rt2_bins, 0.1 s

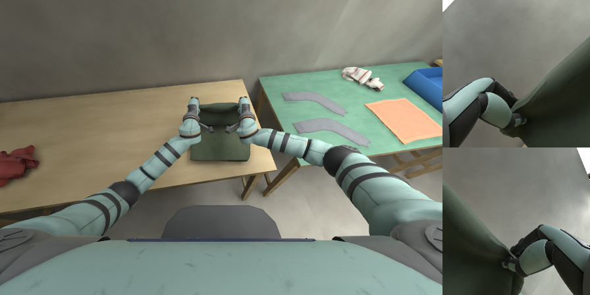R 611 -92 179, 76 -1 -64, 64 -2 76, 2, tips 18 26 105, 19 42 105, 4 39 105. L 607 112 179, 76 4 -65, -64 -3 -76, 2, tips 9 -26 104, 18 -40 105, 3 -42 107. Base. Head 0 56. Camera 83 0 656, 52 0 -85, 0 -100 0

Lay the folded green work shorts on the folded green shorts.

0 118 128 125 128 128 128 255 128 128 128 128 128 128 128 128 128 118 128 125 128 128 128 255 128 128 128 128 128 128 128 128 128 128 128 128 128 128
